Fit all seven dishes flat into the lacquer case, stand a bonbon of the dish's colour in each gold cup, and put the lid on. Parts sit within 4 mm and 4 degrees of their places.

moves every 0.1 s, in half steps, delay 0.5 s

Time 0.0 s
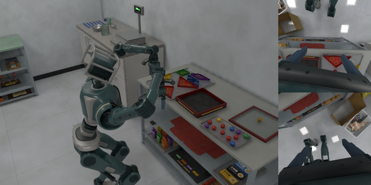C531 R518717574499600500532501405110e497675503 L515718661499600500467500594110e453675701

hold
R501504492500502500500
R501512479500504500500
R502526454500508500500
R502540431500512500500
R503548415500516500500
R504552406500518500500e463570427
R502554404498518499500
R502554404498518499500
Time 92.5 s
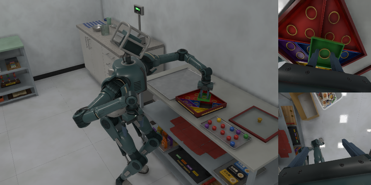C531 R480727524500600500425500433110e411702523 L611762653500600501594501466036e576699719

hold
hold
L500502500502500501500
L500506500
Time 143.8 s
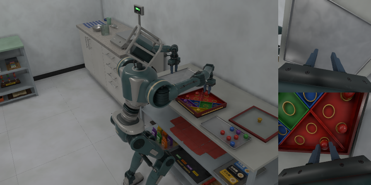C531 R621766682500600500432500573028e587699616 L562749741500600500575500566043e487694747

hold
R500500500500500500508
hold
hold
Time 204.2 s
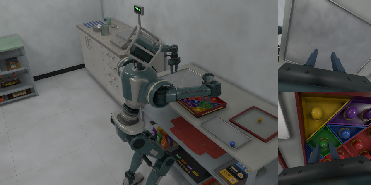C531 R611767645500600500432500573028e601694573 L562749741500600500575500566043e487694747

hold
R500502500500500502508
hold
R500500500500500500500
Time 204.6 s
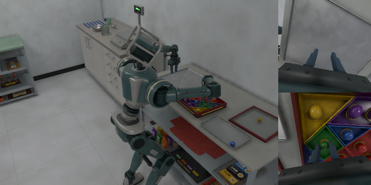C531 R611771645500600500432500573028e601696573 L562749741500600500575500566043e487694747

hold
R500496500
R500484500
R500470498
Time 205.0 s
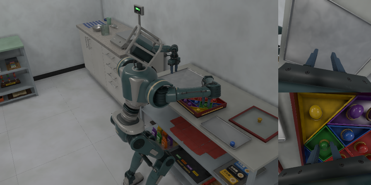C531 R611771645499600500432500574036e601696573 L562749741500600500575500566043e487694747

R504458484
R507456464
R514472434
R517490410
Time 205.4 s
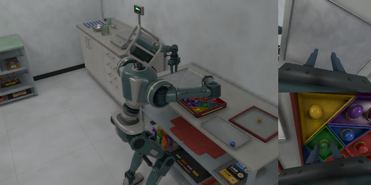C531 R611770645500600500432500573036e601696573 L562749741500600500575500566043e487694747

R519500395e483494403
R521500391
R519502391
R519502389
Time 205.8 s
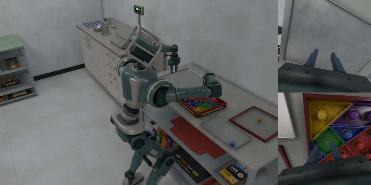C531 R613762638500600500432500573036e600692565 L562749741500600500575500566043e487694747

R519502391
R521502391
R519502391498500502500
R519502391
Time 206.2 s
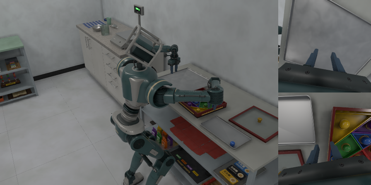C531 R617762615500600501432500573036e595692545 L562749741500600500575500566043e487694747

R519500393
R519500393
R519500391
R519502391
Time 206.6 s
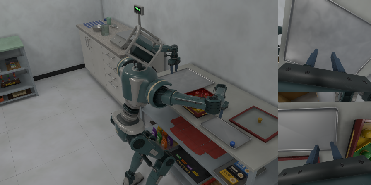C531 R620763596500600501432500573036e589694531 L562749741500600500575500566043e487694747

R519506393
R519508397
R515514412498500500500
R512518428
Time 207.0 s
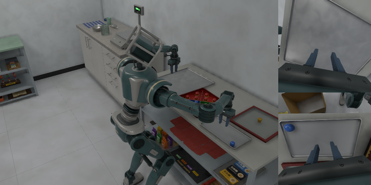C531 R625763570500600501432500573036e575698515 L562749741500600500575500566043e487694747

R509516452
R505510472
R502506488
hold
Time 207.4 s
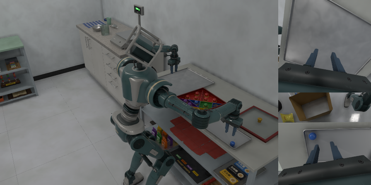C531 R629765550500600500432500573036e567700508 L562749741500600500575500566043e487694747

hold
hold
R498512498
R498522496
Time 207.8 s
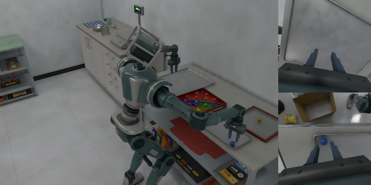C531 R630767543500600500432500573036e565701507 L562749741500600500575500566043e487694747

R498528496
R500522500
R498514500
hold
R500500500
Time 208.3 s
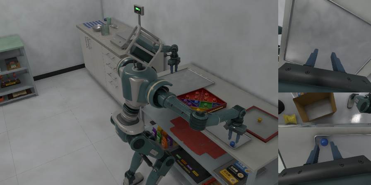C531 R630769542500600500432500573036e565701507 L562749741500600500575500566043e487694747

R500498500500500500497
hold
R500500500500500500497
R500500502500500500497
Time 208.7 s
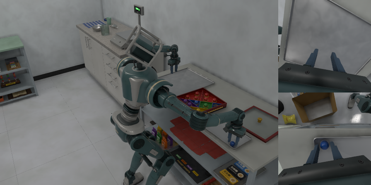C531 R630773542500600500432500573036e566701507 L562749741500600500575500566043e487694747

R500500502500500500497
R500500500500500500497
R500500500500500500497
hold
R500500500
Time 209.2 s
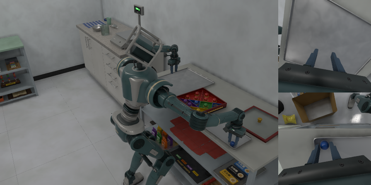C531 R630773542500600500432500573030e566701507 L562749741500600500575500566043e487694747

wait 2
R500484500
R500466500
R502446504
R502440514500498500500
R501452542500492502500
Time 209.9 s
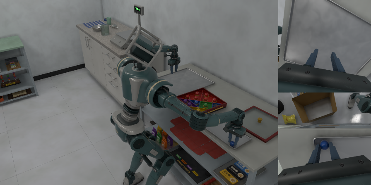C531 R630773542500600500432500573028e566701507 L562749741500600500575500566043e487694747

R502470572500484502500
R501488596500480500500e545482533 Le500500498
R501496608500478500500e549480541
R501498614500476500500e557480550
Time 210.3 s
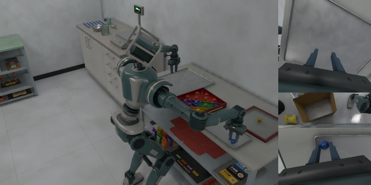C531 R630765542500600500432500573028e565701507 L562749741500600500575500566043e487694747

R501500614500476500500e556482556
R501500614502476500500e556482562
R503498614502478500500e554480568
R503498614502478500500
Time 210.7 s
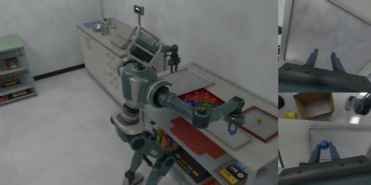C531 R630759558500600500424500565028e573698513 L562749741500600500575500566043e487694747

R501498614500476500500
R501500614500476500500
R501498616502476500500
R501500614502476500500
